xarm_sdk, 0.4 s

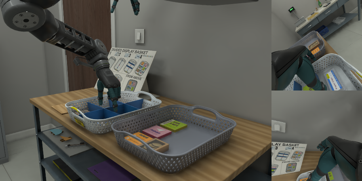R 542 -148 463, 9 2 -100, -54 -84 -7, 96, tips 15 -12 123, 21 106 124, 4 106 125, -13 107 122. L 309 121 98, 0 1 -100, 100 0 0, 57, tips 15 2 124, 15 -96 125, 6 -43 74, -10 -40 66. Base. Camera -386 589 367, 73 -64 -25, -66 -75 0
right.set_servo_cartesian([542.5, -147.6, 462.9, -176.2, -3.8, -33.3])
right.set_gripper_position(850)
right.move_thumb(14.9, -12.0, 123.1)
right.move_index(21.1, 105.6, 124.2)
right.move_middle(3.9, 106.3, 125.3)
right.move_ring(-12.5, 106.7, 121.6)
left.set_servo_cartesian([308.9, 121.3, 98.2, 179.7, -0.4, 89.8])
left.set_gripper_position(501)
left.move_thumb(15.0, 2.2, 124.4)
left.move_index(14.7, -95.7, 125.3)
left.move_middle(6.3, -43.1, 74.1)
left.move_ring(-9.8, -40.4, 66.0)
base.move(0.0, 0.0, 0.0)

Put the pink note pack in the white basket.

left.set_servo_cartesian([227.7, 72.6, 100.1, 180.0, -0.4, 89.8])
left.set_gripper_position(513)
left.move_thumb(14.9, 2.1, 124.4)
left.move_index(14.7, -97.0, 125.3)
left.move_middle(6.3, -43.1, 73.8)
left.move_ring(-9.7, -40.5, 65.5)
base.move(0.2, 0.0, 0.0)
